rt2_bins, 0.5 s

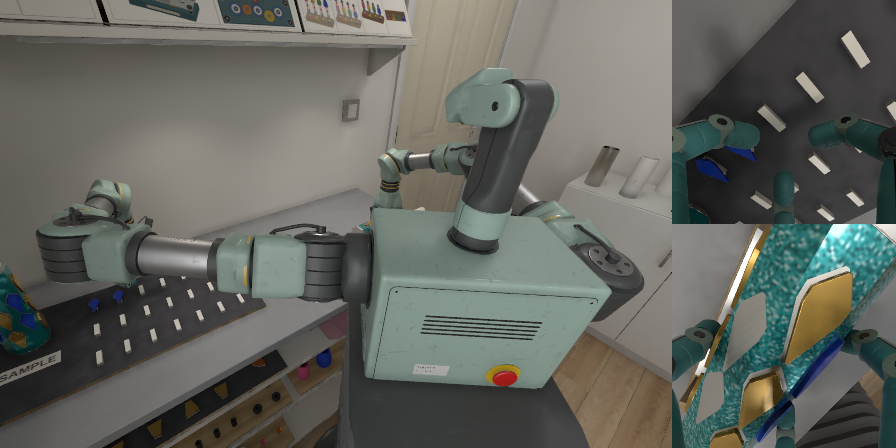R 577 22 72, -5 -4 -100, -77 -64 7, 96, tips 0 -64 147, 44 28 147, -44 27 147. L 271 717 67, 0 -1 -100, 44 -90 1, 43, tips 0 30 132, 26 -15 132, -25 -15 133. Base. Camera -335 196 659, 84 0 -54, 3 -100 5

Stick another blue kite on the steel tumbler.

0 128 128 128 128 128 128 116 128 133 127 124 125 127 132 125 127 113 157 102 127 128 147 176 128 128 128 128 128 128 128 128 128 128 128 128
